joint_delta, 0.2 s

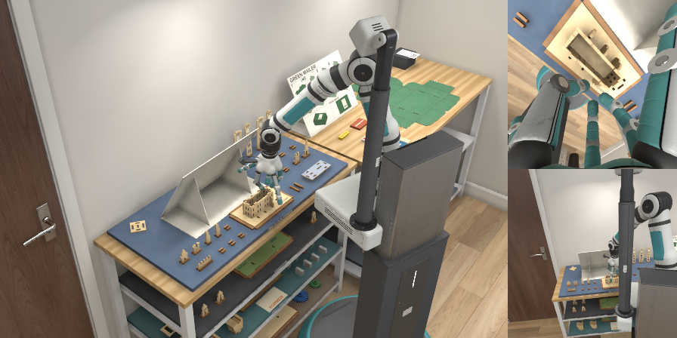R joints -44 10 129 -7 36 130, 373 278 154, 11 1 -99, 16 -99 1, 22, tips 0 -20 146, 112 -37 130, 11 15 147, -11 16 148, -112 -36 130. Torso joints 697. Base. Camera -1073 1237 1461, 69 -43 -58, -54 -84 -1

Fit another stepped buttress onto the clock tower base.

R476518467499524428501t500501500i500500500m500501500r500500500l499500499
